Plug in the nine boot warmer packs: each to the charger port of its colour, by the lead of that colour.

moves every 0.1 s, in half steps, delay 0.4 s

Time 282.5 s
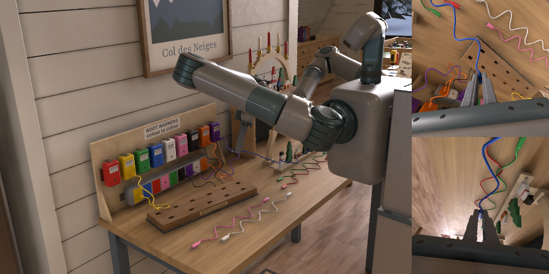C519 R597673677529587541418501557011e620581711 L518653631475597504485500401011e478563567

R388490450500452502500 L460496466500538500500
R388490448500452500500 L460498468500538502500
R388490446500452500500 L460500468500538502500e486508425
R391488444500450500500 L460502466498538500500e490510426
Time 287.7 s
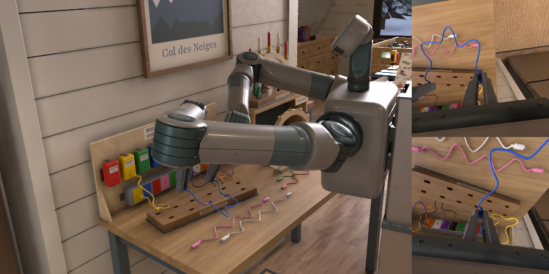C519 R488661588463587534433500426011e534574646 L467651548481597518433500425011e477576456

R391464559 L377502571e477504563
R389466559 L375502573e476508571
R389472559 L376502575e477510578
R393486558 L378502578e478512584
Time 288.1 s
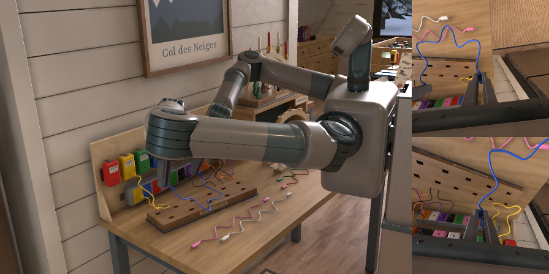C519 R472656597464587534433501426011e535574649 L449651558482597517433501425011e473576467

R410522550 L384502579e482512586
R431562545 L397502574
R448602539 L428502552
R458624537 L464504529
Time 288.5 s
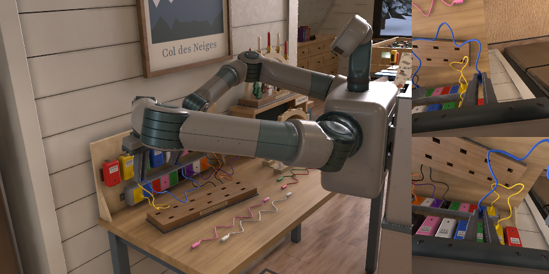C519 R453651607464587533433501426011e534575648 L428651570482597517433501425011e468577482

R463630535
R463622533
R468608530
R472592528
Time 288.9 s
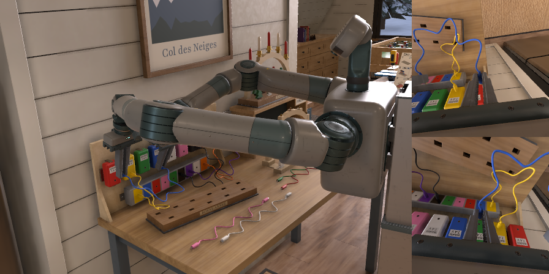C519 R443664614464587534433500426011e531586646 L414651580481597517433500425011e466579496

R481572520
R488554514
R495532507
hold
